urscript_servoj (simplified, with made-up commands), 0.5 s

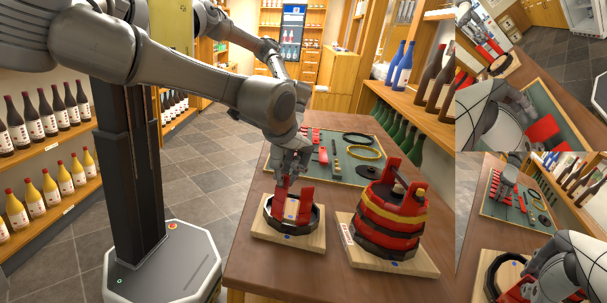R joints 61 72 -81 123 76 -33 -1, 552 -201 953, -1 1 -100, 40 92 1, 5, tips 17 38 134, 26 59 136, 6 60 135, -11 47 60. L joints 36 67 -66 122 78 -40 -30, 467 216 842, -1 0 -100, -12 99 0, 37, tips 14 -24 134, 26 -77 135, 6 -78 135, -11 -43 72. Torso joints 801. Base. Camera 642 -735 1267, -36 83 -43, 91 42 4
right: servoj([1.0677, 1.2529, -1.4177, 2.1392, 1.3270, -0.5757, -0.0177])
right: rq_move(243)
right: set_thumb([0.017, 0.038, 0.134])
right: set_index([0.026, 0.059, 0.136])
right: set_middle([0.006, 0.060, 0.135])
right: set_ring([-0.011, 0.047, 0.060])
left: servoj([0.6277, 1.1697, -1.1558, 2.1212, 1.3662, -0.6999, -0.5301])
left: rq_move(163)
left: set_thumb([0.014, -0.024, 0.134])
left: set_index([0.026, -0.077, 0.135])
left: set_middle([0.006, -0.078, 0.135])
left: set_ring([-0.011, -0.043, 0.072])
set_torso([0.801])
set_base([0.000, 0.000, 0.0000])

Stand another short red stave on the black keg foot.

right: servoj([1.0398, 1.2229, -1.4452, 2.1011, 1.2881, -0.5415, -0.0216])
right: rq_move(255)
right: set_thumb([0.018, 0.054, 0.129])
right: set_index([0.024, 0.050, 0.133])
right: set_middle([0.006, 0.052, 0.132])
right: set_ring([-0.011, 0.046, 0.061])
left: servoj([0.6202, 1.1444, -1.1655, 2.0896, 1.3554, -0.6926, -0.5428])
left: rq_move(190)
left: set_thumb([0.015, -0.029, 0.134])
left: set_index([0.026, -0.070, 0.135])
left: set_middle([0.006, -0.073, 0.135])
set_torso([0.804])
set_base([0.000, 0.000, -0.0005])
